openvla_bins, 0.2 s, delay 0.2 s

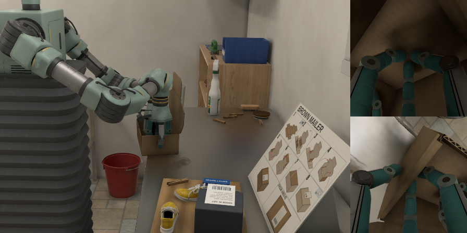R -59 98 1558, -3 95 30, -18 -30 94, 22, tips 0 -22 148, 13 13 149, -12 12 150. L -76 90 1682, 5 99 15, 9 -15 98, 11, tips 0 12 145, 11 -7 146, -12 -7 147. Base. Camera 1487, 2 -95 -30

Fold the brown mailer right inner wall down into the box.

128 128 128 128 128 128 0 128 136 124 121 124 122 135 124 122 128 128 128 128 128 128 39 128 128 128 128 128 128 128 128 128 128 128 128
